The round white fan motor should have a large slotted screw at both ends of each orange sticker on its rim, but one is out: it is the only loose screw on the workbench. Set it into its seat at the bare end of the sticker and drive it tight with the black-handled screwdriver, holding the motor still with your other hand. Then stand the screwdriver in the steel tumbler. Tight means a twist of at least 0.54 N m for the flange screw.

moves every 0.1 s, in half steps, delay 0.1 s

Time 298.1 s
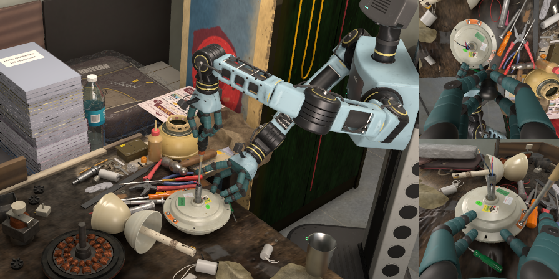C533 R526772610436549441432500573098t519472631i519585620m481528631r481471631e590756713 L512730620500600500436500577003t518509631i519490631m481492631r481507631e577685582

Lt500476486i500536475m500534475r500468476
Li500532477m500533476r500468476
Lt500479487i500531477m500532476r500468476
L502500502t500479487i500532476m500533475r500467475
Lt500478486i500533475m500534474r500467474
L500502502i500533474m500534473r500466473
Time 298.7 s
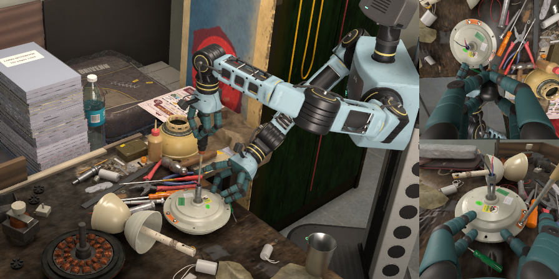C533 R526772610436549441432500573098t519472631i519585620m481528631r481471631e590756713 L512730620500600500436500577000t519506629i519496629m481495630r481505630e577685581

L500502500t499477485i500534473m500535472r500465472
L500504500i500534472m500535471r500465471
L502504500500508500500t499476484i500535471m500536470r500464470
L502504502500546500500i500536470m500537469r500464469
L500504502498588500500t500473481i500538465m500539464r500461464
L500504500498620500500t500473480i500539464m500540463r500460463e496508500
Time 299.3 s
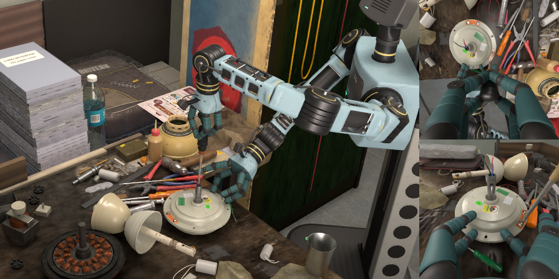C533 R526772610436549441432500573098t519472631i519585620m481528631r481472631e590755713 L512730620500600500448500585000t519505629i519496629m481495630r481505630e577686581

L500504500500632500500
L500504500500634500500
L500504500500634500500t499473481e498510498
L500504500500634498500t499500502i500500502m500501501r500499501
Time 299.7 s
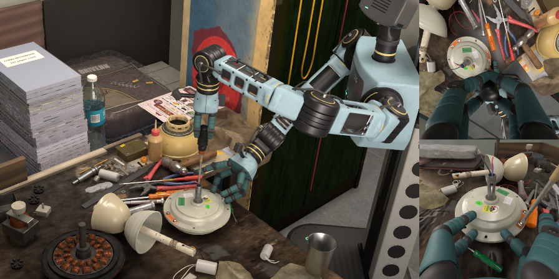C533 R526772610436549441432500573098t519472631i519585620m481528631r481472631e590756713 L512731620499600500523501597000t520505628i519496629m481495630r481505630e576688581

L500504500500634498500
L500504502500634498500m500501501e498508500
L500506500500634500500t499495498i500510496m500510496r500489495
L500506500500634500500t499482489i500529481m500529481r500470481
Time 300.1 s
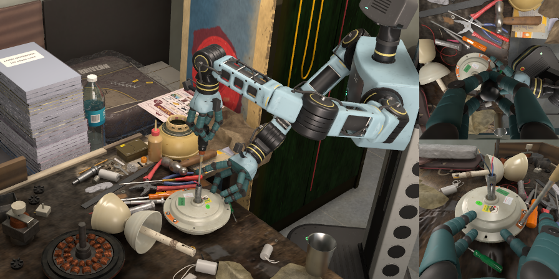C533 R526772610436549441432500573098t519472631i519585620m481528631r481472631e590756713 L512730620500600500586500550000t519507631i519493632m481494631r481507632e576689581

L500506500500634500500t499471480i500541464m500541464r500458464
L500504502498636500500t500470477i500543459m500543459r500456458e498506500
L502504502498636500500r500457459
L502504502498634498500t499471479
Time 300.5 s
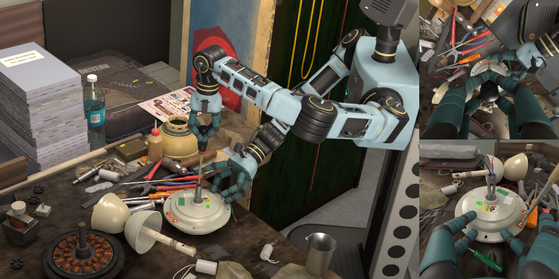C533 R526772610436549441432500573098t519472631i519585620m481528631r481472631e590756713 L511731620499600500596501472000t519504629i519495631m481495630r481505631e576690580

L502504500500634498500e498506500
L500504500500634498500m500542460
L500504500500634498500
L500504502498634498500
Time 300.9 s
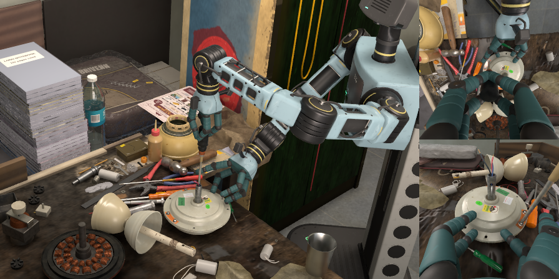C533 R526772610436549441432500573098t519472631i519585620m481528631r481471631e590756713 L512731620499600500546500411000t519504629i519495631m481496630r481505631e576692580

L500504502498636500500e498506500
L500504502500636500500
L502504500500634498500
L502504500498634498500e498504502
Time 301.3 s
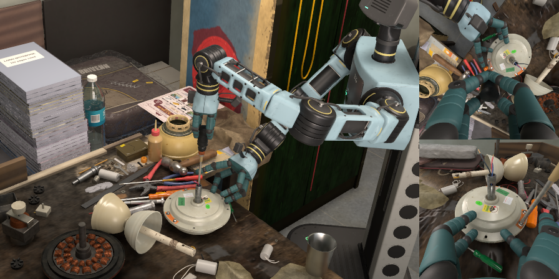C533 R526772610436549441432500573098t519472631i519585620m481528631r481471631e590755713 L512731620499600500466500406000t519504629i519495631m481496630r481505631e575693580

L502504502498634498500
L500504502498634500500
L500504500498634500500
L500504500500634500500e498504500
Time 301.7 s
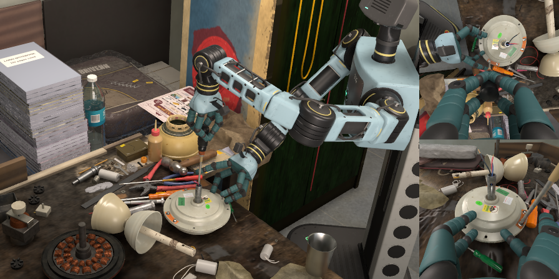C533 R526772610436549441432500573098t519472631i519585620m481528631r481471631e590756713 L512731620499600500409499459000t519504629i519495631m481496630r481505631e575694580

L500504500498628498500
L500504502498590498500
L500504502498548500500
hold
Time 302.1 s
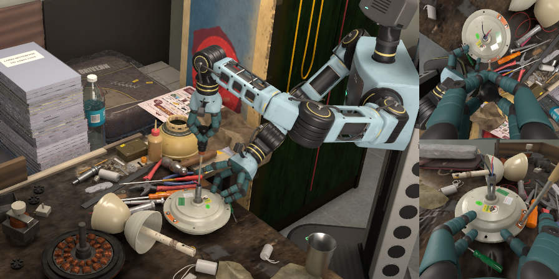C533 R526772610436549441432500573098t519472631i519585620m481528631r481471631e590756713 L512731620500600500403500525000t519504629i519495631m481496630r481505631e575694581

hold
L500504500500500500500
Lt499472480i500542461m500542461r500458460
Lt499480487i500534474m500533474r500466473
Lt499496497i500512492m500511492r500488492
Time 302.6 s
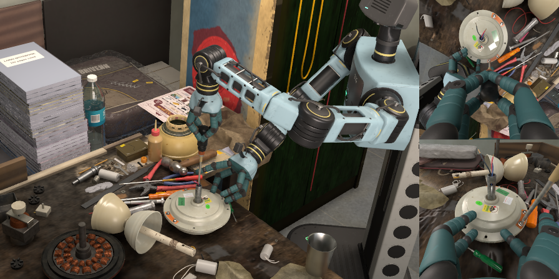C533 R526772610436549441432500573098t519472631i519585620m481528631r481471631e590756713 L512731620499600500404499528000t519504629i519495631m481495631r481505631e575694581

Lt499508502i500493500m500493500r500507500
Lt500509502i500491501m500491501r500509501
Li500491501r500509501
Lt500506501i500492501m500493501r500508501
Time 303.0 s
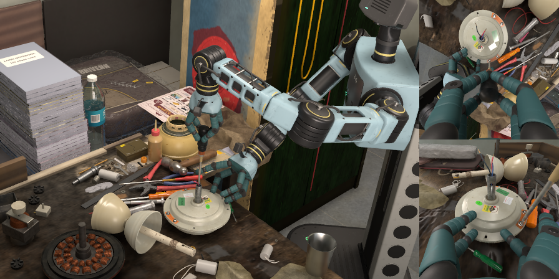C533 R526772610436549441432500573098t519472631i519585620m481528631r481471631e590756713 L511731620499600500404500528008t519513631i519489631m481489631r481512631e575694581

Lt500502500m500495500r500503500
Li500498500m500498500
L502498502i500501500r500499500
Li500501500m500501500
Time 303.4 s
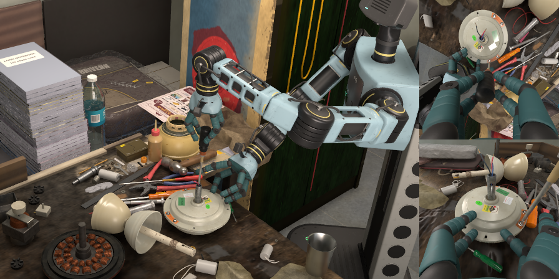C533 R526772610436549441432500573098t519472631i519585620m481528631r481471631e590756713 L512731620499600499404500528014t519515631i519485631m481485631r481515631e575694580

L502496500
L500496500500492500500
L500496500500454500500
L500498502500412500500e498494504
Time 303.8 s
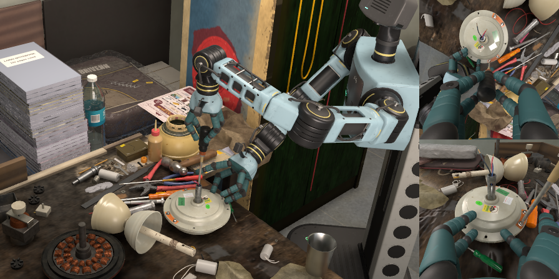C533 R526772610436550441432500573098t519472631i519585620m481528631r481471631e590756713 L512731620499600500402500521013t519515631i519485631m481485631r481514631e575694580

L500500502500382500500
L500500502502370500500
L502500500502368500500e502494500
L502500500500366500500
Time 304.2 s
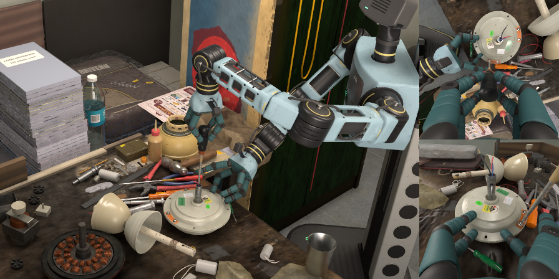C533 R526772610436549441432500573098t519472631i519585620m481528631r481471631e590756713 L512731620500600500414500448013t519515631i519485631m481486631r481514631e575693581

L502498500500366500500
L500500502500368500500
L500500500500368500500e502492502
L500500500500368500500
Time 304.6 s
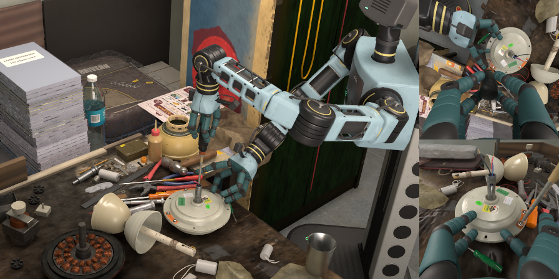C533 R526772610436549441432500573098t519472631i519585620m481528631r481471631e590756713 L512731620500600500479500402013t519515631i519485631m481486631r481514631e575693581

L500498500500366502500
L502500502502366502500
L500500502502366502500e502494500
L500500502502368500500
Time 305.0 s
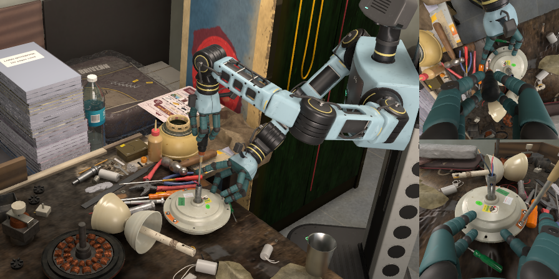C533 R526772610436549441432500573098t519472631i519585620m481528631r481471631e590756713 L512731620499600500557500418013t519515631i519485631m481486631r481514631e576692580

L500500500500368500500
L502500500500368500500e502492502
L502500500500366500500
L502498502502366502500
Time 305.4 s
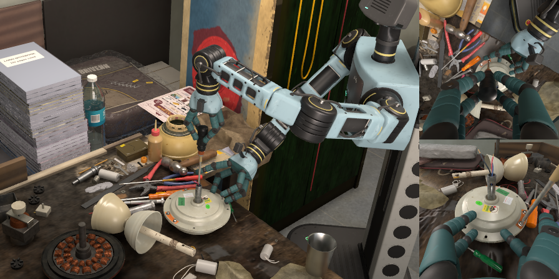C533 R526772610436549441432500573098t519472631i519585620m481528631r481471631e590756713 L512731620500600499599500484013t519515631i519485631m481486631r481514631e576690581

L500500500502368502500e502492500
L500500500500368502500
L500500500500368500500
L502500502500366500500e500492504
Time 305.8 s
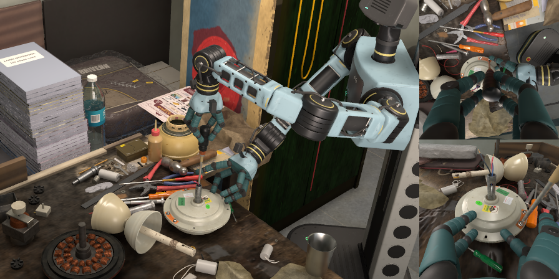C533 R526772610436549441432500573098t519472631i519585620m481528631r481471631e590756713 L512731620499600499579501561013t519515631i519485631m481486631r481514631e576689581

L500500502502366500500
L500498502500368502500
L500498500500368502500e502490502
L502498500500368500500
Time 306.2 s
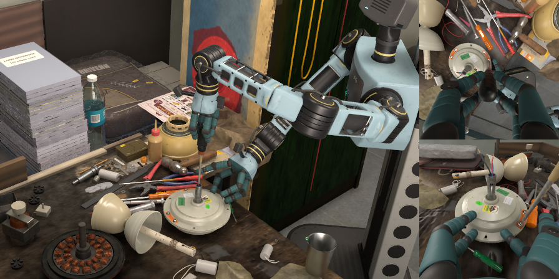C533 R526772610437550441432500573098t519472631i519585620m481528631r481471631e590756713 L511731620499600499511501599013t519515631i519485631m481486631r481514631e576688581

L502500500502366500500
L500500502500374500500e504490504
L500500502500412500500
L500500502500456500500
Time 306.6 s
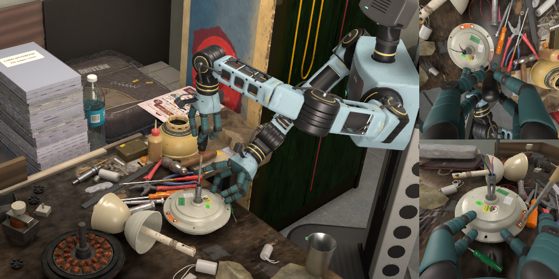C533 R526772610436549441432500573098t519472631i519585620m481528631r481471631e590756713 L512731620500600500441500581013t519515631i519485631m481486631r481514631e577686581

hold
hold
hold
Lt500495500i500505500m500505500r500495500
hold
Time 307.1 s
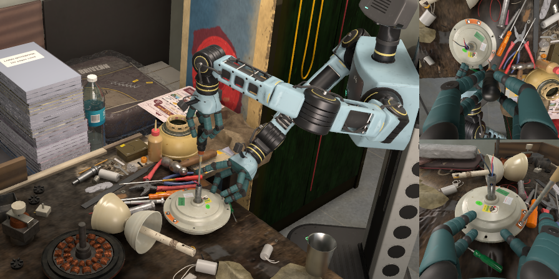C533 R526772610436549441432500573098t519472631i519585620m481528631r481471631e590756713 L512731620500600500436500577013t519515631i519485631m481486631r481514631e577686581

Lt500495500i500505500r500495500
Lt500495500m500505500r500494500
Lt500495500i500500499m500505500r500494500
Lt499500500m500505500r500494499
